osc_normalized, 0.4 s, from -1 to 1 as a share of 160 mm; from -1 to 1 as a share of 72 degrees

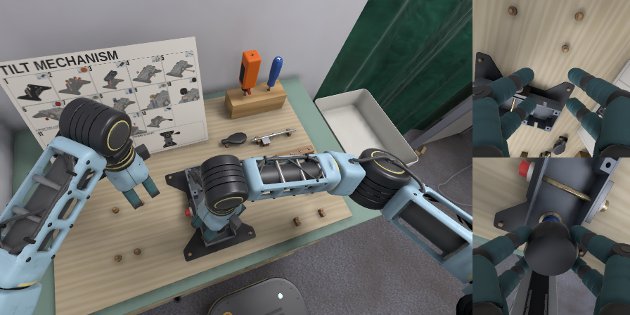R 388 112 110, -1 0 -100, 39 -92 0, 37, tips 19 -27 130, 19 27 131, -19 26 131, -19 -27 131. L 497 261 164, -2 -2 -100, 94 34 -2, 34, tips 19 25 131, 19 -25 131, -19 -25 131, -19 25 131. Base. Camera 253 182 692, 42 -25 -87, -33 -94 11

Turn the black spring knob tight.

[0.000, 0.000, 0.000, 0.000, 0.000, -0.006, 0.29, 0.001, -0.057, 0.009, 0.000, 0.090, 0.020, 0.000, 0.083, 0.019, 0.000, -0.092, 0.017, 0.000, 0.000, 0.000, 0.000, 0.000, 0.000, 0.38, 0.000, 0.000, 0.000, 0.000, 0.000, 0.000, 0.000, 0.000, 0.000, 0.000, 0.000, 0.000, 0.000, 0.000, 0.000]
